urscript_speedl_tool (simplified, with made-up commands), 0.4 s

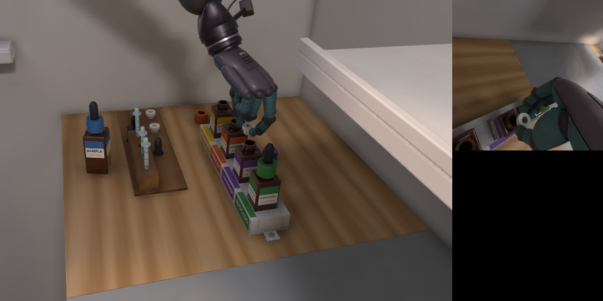R 66 390 710, -2 100 1, 81 2 -59, 16, tips 15 30 124, 23 62 125, 7 61 125, -10 43 56, -22 42 51. Base. Camera 534, 4 53 85, 100 -7 0

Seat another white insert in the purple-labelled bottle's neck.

speedl(in_tool([0.000, 0.001, 0.016, -0.01, 0.00, 0.00]), a=5)
rq_move(251)
set_thumb([0.000, 0.000, 0.000])
set_index([0.000, 0.000, 0.000])
set_middle([0.000, 0.000, 0.000])
set_ring([0.000, 0.000, 0.000])
set_little([0.000, 0.000, 0.000])
set_base([0.000, 0.000, 0.000])
